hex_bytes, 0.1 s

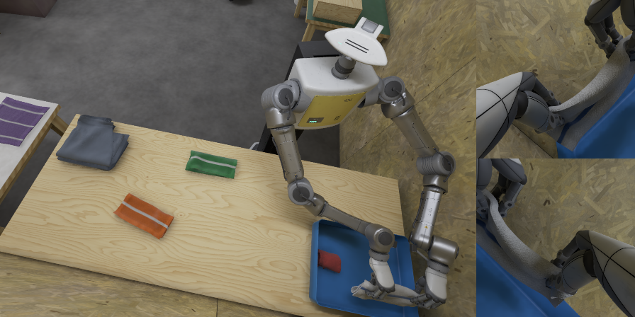R 612 979 -105, -9 86 -49, 6 -49 -87, 6, tips 16 34 136, 26 55 136, 6 57 138, -12 54 132. L 780 979 -136, -9 86 -50, 35 50 79, 0, tips 17 -40 135, 26 -56 136, 7 -56 137, -11 -52 131. Base. Camera 1150, 7 90 42, 100 -8 0

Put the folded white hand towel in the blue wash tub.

8148038827E27EE804FFF8008008008008008008008008008008008007E28018858227FC800FFF800800800800800800800800800800800800800800800
